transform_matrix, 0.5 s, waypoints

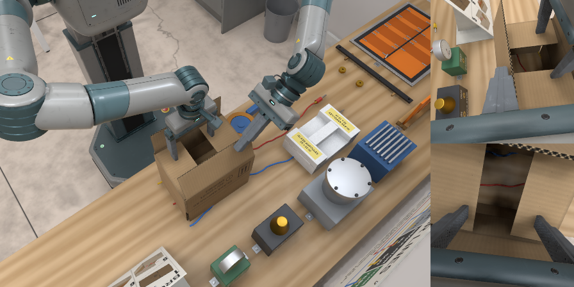R 558 -31 196, 0 -1 -100, 2 -100 1, 120. L 676 43 266, -2 -69 -73, -100 3 -1, 0. Base. Camera 981 -294 1053, -39 32 -87, 61 79 2
right matrix: 1.000 0.015 -0.003 0.558 0.015 -1.000 -0.008 -0.031 -0.004 0.008 -1.000 0.196; gripper: 0.120
left matrix: -0.025 -1.000 -0.016 0.676 -0.725 0.030 -0.688 0.043 0.688 -0.006 -0.725 0.266; gripper: 0.000
base: 0.000 0.000 0.000

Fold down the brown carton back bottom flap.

right matrix: 1.000 0.020 0.001 0.560 0.020 -1.000 -0.005 -0.030 0.001 0.005 -1.000 0.194
left matrix: -0.023 -0.999 -0.025 0.636 -0.729 0.034 -0.684 0.044 0.684 0.002 -0.729 0.220
